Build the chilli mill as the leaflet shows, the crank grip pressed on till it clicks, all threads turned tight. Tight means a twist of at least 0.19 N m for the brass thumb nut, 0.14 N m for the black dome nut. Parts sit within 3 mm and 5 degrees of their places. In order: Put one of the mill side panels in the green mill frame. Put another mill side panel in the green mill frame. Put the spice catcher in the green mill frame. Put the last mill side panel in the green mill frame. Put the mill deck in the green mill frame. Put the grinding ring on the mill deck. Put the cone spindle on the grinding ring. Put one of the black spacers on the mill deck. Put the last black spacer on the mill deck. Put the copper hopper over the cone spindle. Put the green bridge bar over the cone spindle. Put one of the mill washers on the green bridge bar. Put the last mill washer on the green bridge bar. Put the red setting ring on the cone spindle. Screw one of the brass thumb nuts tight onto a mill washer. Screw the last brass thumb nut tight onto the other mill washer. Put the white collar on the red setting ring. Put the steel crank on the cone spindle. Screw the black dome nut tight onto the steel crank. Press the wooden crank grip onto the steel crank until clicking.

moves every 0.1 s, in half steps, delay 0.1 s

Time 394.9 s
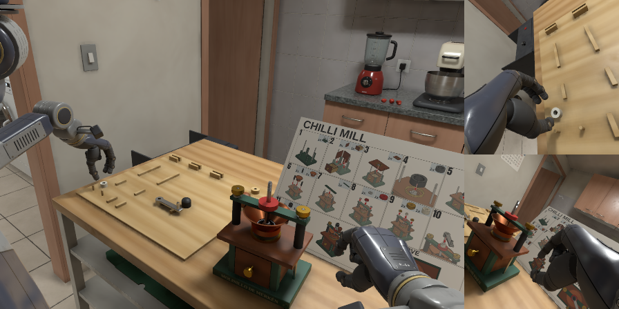C523 R544592356482576562501437577012t515528625i515565626m506544574r490540566l478540559e485569279 L405617472500600500465500406032t515477625i524430626m506430625r490460566l479461560e365584379

L501526494i500506500m500505500
L499514498t499495500i500506500m500505500
Lt499495500i500506500m500505500
Lt500495500i500506500m500505500
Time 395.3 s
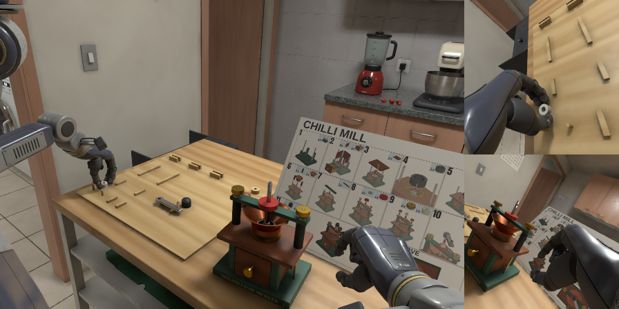C523 R544592356482576562501437577012t515528625i515565626m506544574r490540566l478540559e485569279 L406623471500600500466500406019t515471625i524437626m506435625r490460566l479461560e363583376

Lt500494499i500506499m500505500
Lt500497499i500502499m500501500
Lt500493498i499502499m500502499r500500499l500500499
Lt501488497i499504499m500504498r500500497l500500497
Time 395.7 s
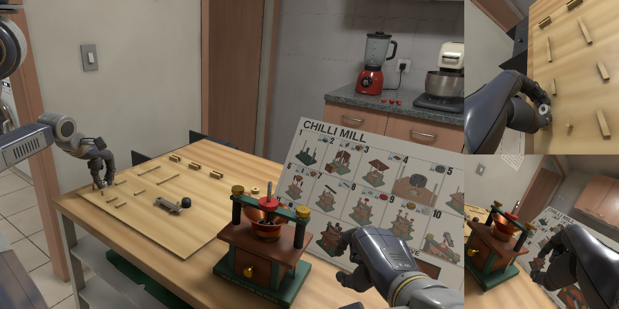C523 R544592356482576562501437577012t515528625i515565626m506544574r490540566l478540559e485569279 L406623470500600500466500406013t515469625i524442626m506439626r490460566l479461560e363583377

Lt501487496i499505498m500505497l501500497
L497500499i499506498r500500497
Lt501488496i499506498m499507497r500500497l501499497
hold
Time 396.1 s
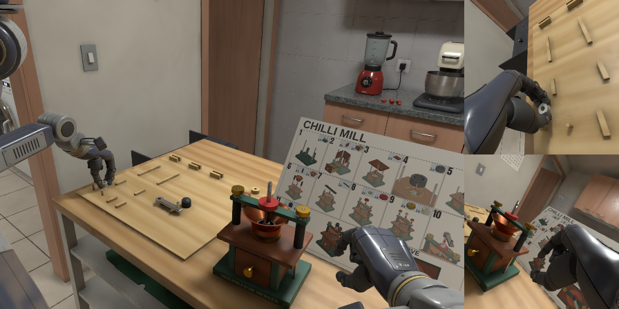C523 R544592356482576562501437577012t515528625i515565626m506544574r490540566l478540559e485569279 L406623470500600500466500406011t515466624i524442625m507438625r490460563l479461557e363583376

Lr500500497l500500498
L499496498r500500497l500500498
L502476496
L511454491500502500500
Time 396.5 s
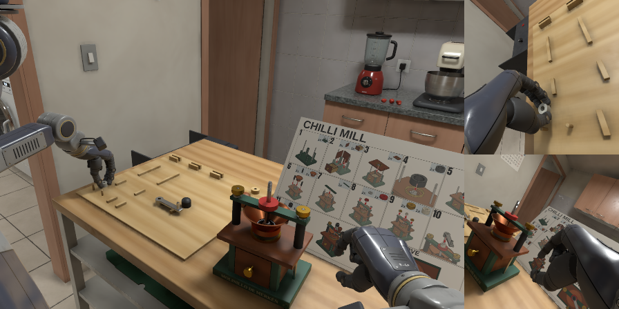C523 R544592356482576562501437577012t515528625i515565626m506544574r490540566l478540559e485569279 L406623470500600500466500406011t515466624i524442625m506439625r490460560l479460554e363583376

L530452477500506500500r499499498l500499498
L551460461500506500500
L566464450500508500500
L573462443500508500500t500489497r500498499l500499499
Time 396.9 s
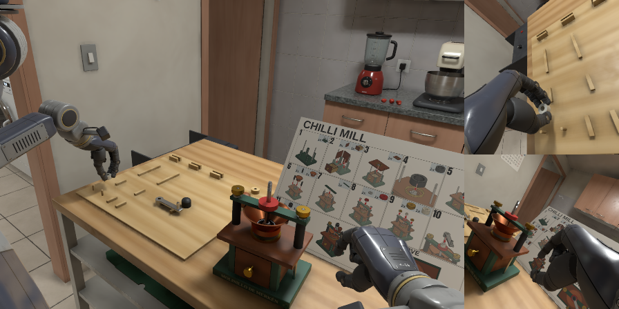C523 R544592356482576562501437577012t515528625i515565626m506544574r490540566l478540559e485569279 L411614467500600500464500407011t515466624i524442625m506439625r490460557l479460552e364583377

L577462441500508500500
L577464441499510498500
L578464443499510498500
L578464443500508500500
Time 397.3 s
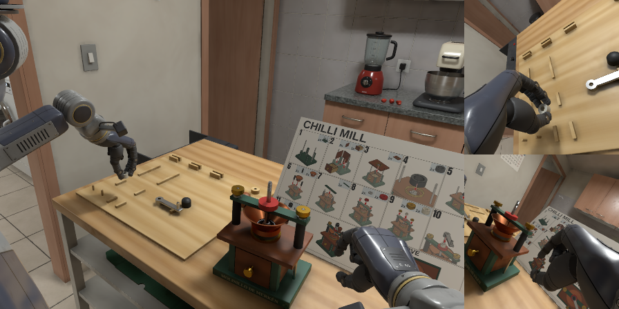C523 R544592356482576562501437577012t515528625i515565626m506544574r490540566l478540559e485569279 L430605453500600501457501410011t515467624i524443625m506439625r490458556l478458551e365585381

L577464441500508500500
L577464441497510499500
L578462443497510499500
L578462443500510500500
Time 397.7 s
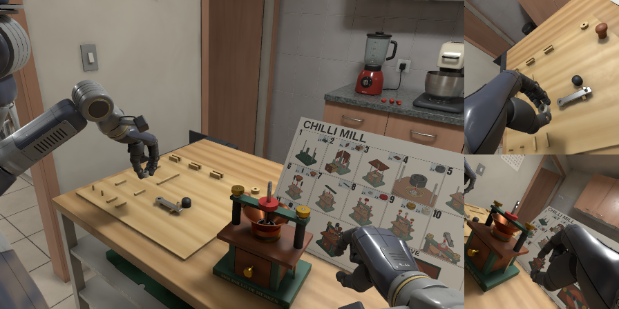C523 R544592356482576562501437577012t515528625i515565626m506544574r490540566l478540559e485569279 L448597440500600501451501413011t515467624i524443625m506439625r490458556l478458551e376590390

L577464441500510500500
L577464441500510500500
L578462443500508500500
L578462443497508499500
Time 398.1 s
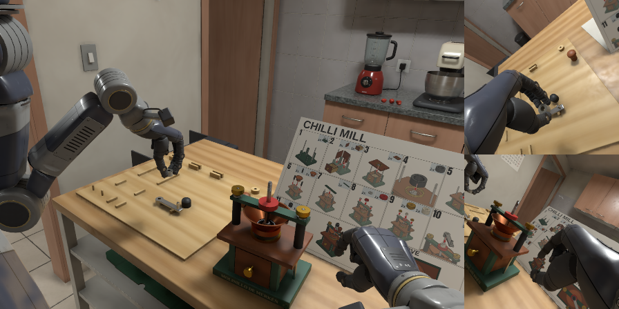C523 R544592356482576562501437577012t515528625i515565626m506544574r490540566l478540559e485569279 L465589427500600501445501417011t515467624i524443625m506439625r490458556l478458551e397593395

L575464442497510499500
L575464442500510500500e589478481
L576462444500510500500e585472478
L578462443499510498500
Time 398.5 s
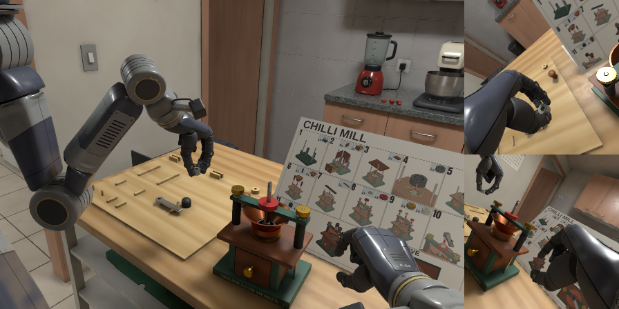C523 R544592356482576562501437577012t515528625i515565626m506544574r490540566l478540559e485569279 L483580414500600501439501420011t515467624i524443625m506439625r490458556l478458551e419590393

L576462444499508498500
L576462444499508498500
L576464444499510498500
L572464446500510500500
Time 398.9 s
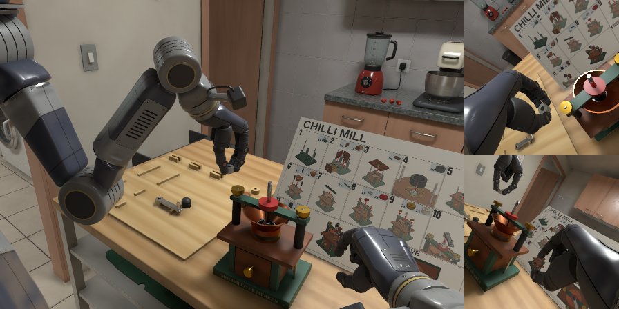C523 R544592356482576562501437577012t515528625i515565626m506544574r490540566l478540559e485569279 L501572401500600500434500425011t515467624i524443625m506439625r490458556l478458551e436582388

L561468453499506498500
L548476463499506498500
L532494476
L516510488499504498500
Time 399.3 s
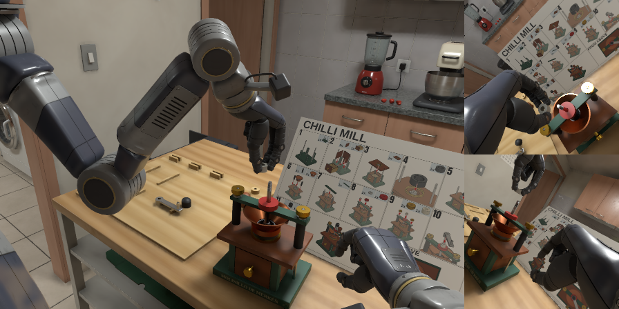C523 R544592356482576562501437577012t515528625i515565626m506544574r490540566l478540559e485569279 L516566391500600500430500429011t515467624i524443625m506439625r490458556l478458551e447573383

L504510495
hold
hold
hold
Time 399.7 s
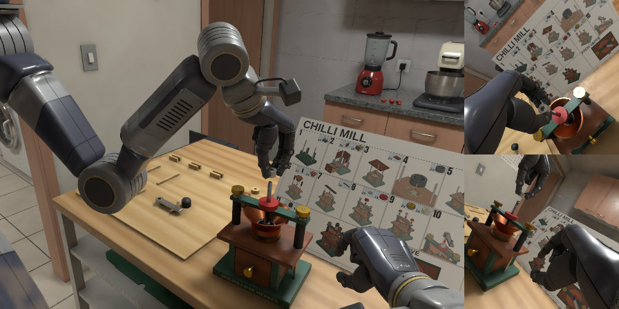C523 R544592356482576562501437577012t515528625i515565626m506544574r490540566l478540559e485569279 L518567389500600500429500430011t515467624i524443625m506439625r490458556l478458551e447573383

hold
hold
L496498505
hold
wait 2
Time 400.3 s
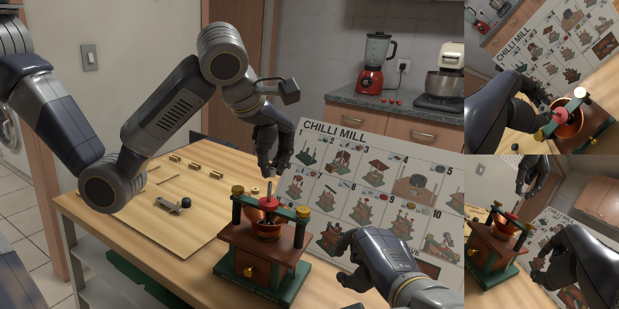C523 R544592356482576562501437577012t515528625i515565626m506544574r490540566l478540559e485569279 L518567389500600500429500430011t515467624i524443625m506439625r490458556l478458551e447573383

L497500499
L497504499502500499500
L497508499
L497508499
L497508499
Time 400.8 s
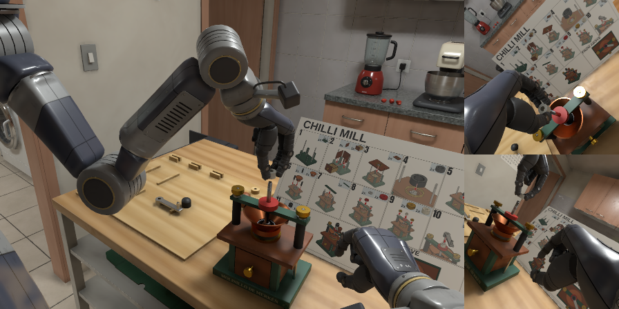C523 R544592356482576562501437577012t515528625i515565626m506544574r490540566l478540559e485569279 L518568389501600501429501430011t515467624i524443625m506439625r490458556l478458551e446573383

L497508499
L496506500
L497506502
L497506502
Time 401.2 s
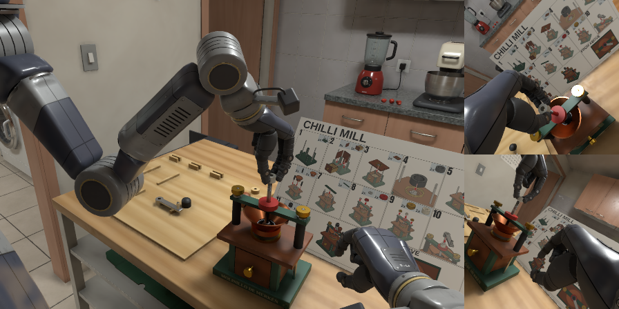C523 R544592356482576562501437577012t515528625i515565626m506544574r490540566l478540559e485569279 L518570388501600501429501430011t515467624i524443625m506439625r490458556l478458551e445574383

L497508502
L497506502
hold
hold
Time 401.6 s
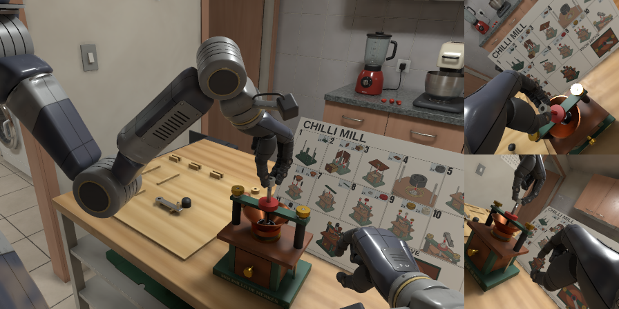C523 R544592356482576562501437577012t515528625i515565626m506544574r490540566l478540559e485569279 L518572389501600501429501430011t515467624i524443625m506439625r490458556l478458551e444575383

hold
L498514501
L498528501
L497534499
L497532499
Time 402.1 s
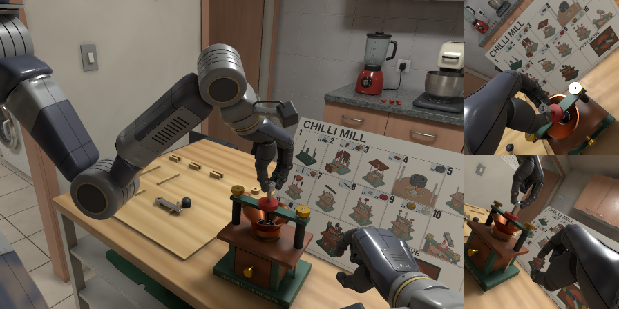C523 R544592356482576562501437577012t515528625i515565626m506544574r490540566l478540559e485569279 L518575388501600501429501430011t515467624i524443625m506439625r490458556l478458551e443577384

L497524502
L497514502t500491498i499504499m500505498
L497506502t500497499i500501499m500502499
L497502502501500502500t500501500i500499500m500499500
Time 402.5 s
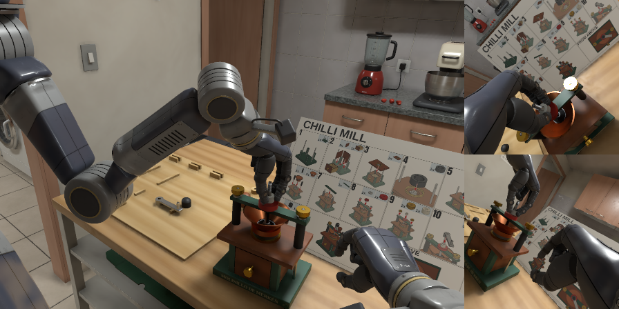C523 R544592356482576562501437577012t515528625i515565626m506544574r490540566l478540559e485569279 L518580388501600501429501430011t515467625i524443625m506439625r490458556l478458551e440579384

Lt500502500i500498500m500498500
Lt500503500i500497500m500497500
Lt500504500i500496500m500496500
Lt500506500i500489500m500493500r500500503l500501504
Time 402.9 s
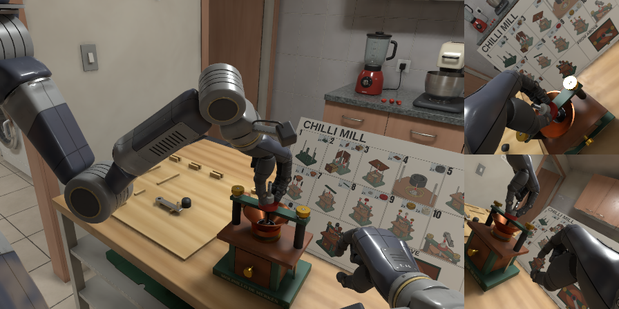C523 R544592356482576562501437577012t515528625i515565626m506544574r490540566l478540559e485569279 L518581388500600501429501430015t515469625i524441625m506436625r490458556l478458551e440579384

Li500488500m500496500r500501504l500501503
Li499490500m501499500r500500505l501502506
Li500498500r500501504l500500503
Li500502500r500500503l500500503
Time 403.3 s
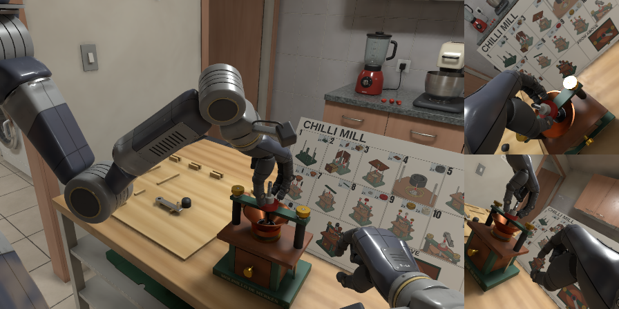C523 R544592356482576562501437577012t515528625i515565626m506544574r490540566l478540559e485569279 L518581389500600501429501430029t515475625i524429625m506431625r490458560l478460555e440579384

Li500503500r500500502l500500502
Lr500500502
Lr500500502
Ll501500501
L497494502r500501501
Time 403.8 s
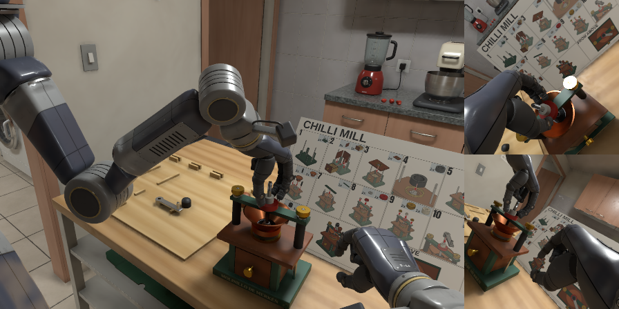C523 R544592356482576562501437577012t515528625i515565626m506544574r490540566l478540559e485569279 L518581389500600501429501430028t514475625i524431625m507432625r490459564l478460558e440579384

L495470503r500501501
L490448506499498498500i500499500m500499500l500501501
L480448517
L468464529500498500500
